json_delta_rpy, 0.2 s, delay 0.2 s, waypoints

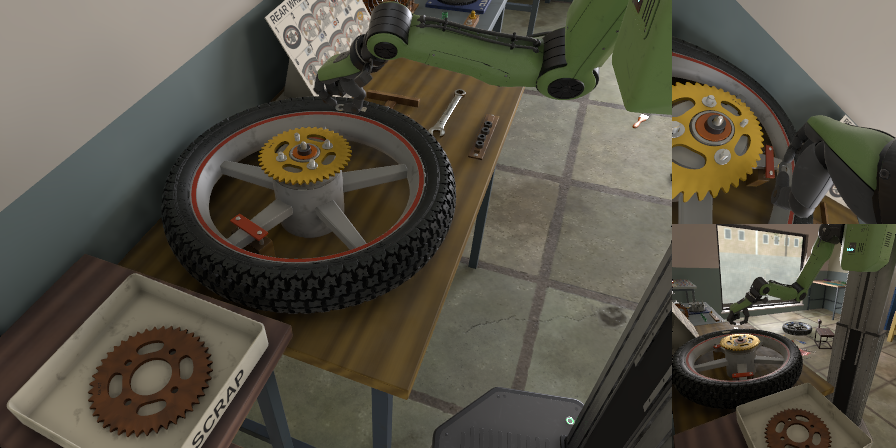R 499 -356 194, -1 -18 -98, 93 -37 5, 7, tips 18 31 107, 18 62 108, 6 45 64, -10 42 57. Base. Camera 287 535 777, 19 -69 -70, -98 -21 -6

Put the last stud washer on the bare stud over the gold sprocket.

{"arm": {"position": {"x": 38.4, "y": 30.3, "z": 4.4}, "rotation": {"roll": 2.5, "pitch": 0.7, "yaw": 2.7}, "grip": 0.00, "thumb": {"thumb_x": 0.1, "thumb_y": 3.2, "thumb_z": -1.6}, "index": {"index_x": 0.3, "index_y": -4.1, "index_z": -1.8}, "middle": {"middle_x": 0.0, "middle_y": 0.1, "middle_z": 0.0}, "ring": {"ring_x": 0.0, "ring_y": -0.8, "ring_z": 0.8}}, "base": {"forward": 0.1, "left": 0.0, "turn_left": 0.0}}
